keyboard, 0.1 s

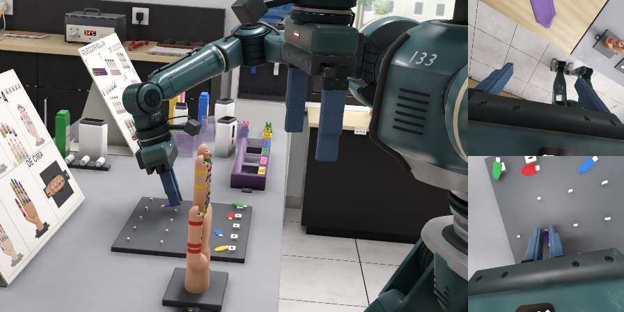R -87 471 1368, 34 94 -2, -7 1 -100, 12. L 94 181 765, 0 100 0, -19 0 98, 110. Base. Camera 512, 2 27 96, 100 -7 0

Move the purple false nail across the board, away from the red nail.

R> d2 f1 e2 x2
